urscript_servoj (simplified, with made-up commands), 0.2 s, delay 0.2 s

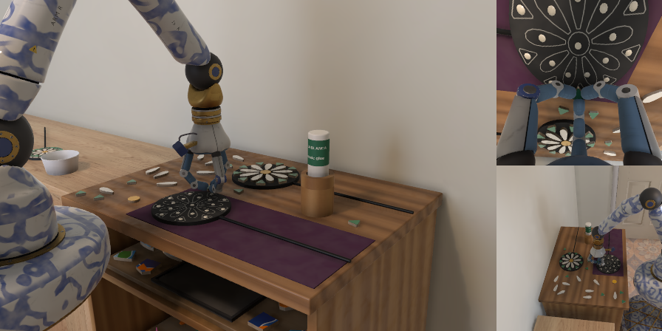R joints 11 24 4 118 -2 38 -74, 453 -55 20, 0 0 -100, 37 93 0, 9, tips 0 -14 131, 10 6 131, -10 6 131. Torso joints 489. Base. Camera -233 -760 391, 72 62 -31, 65 -76 -3
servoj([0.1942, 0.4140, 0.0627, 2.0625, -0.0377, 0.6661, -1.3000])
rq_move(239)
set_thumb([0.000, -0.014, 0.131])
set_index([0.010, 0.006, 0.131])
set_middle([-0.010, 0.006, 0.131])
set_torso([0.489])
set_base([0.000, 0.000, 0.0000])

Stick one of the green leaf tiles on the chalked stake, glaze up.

servoj([0.1924, 0.4208, 0.0654, 2.0575, -0.0390, 0.6647, -1.3032])
rq_move(255)
set_thumb([0.000, -0.010, 0.129])
set_index([0.003, 0.002, 0.127])
set_middle([-0.003, 0.002, 0.127])
set_base([0.000, 0.000, 0.0002])
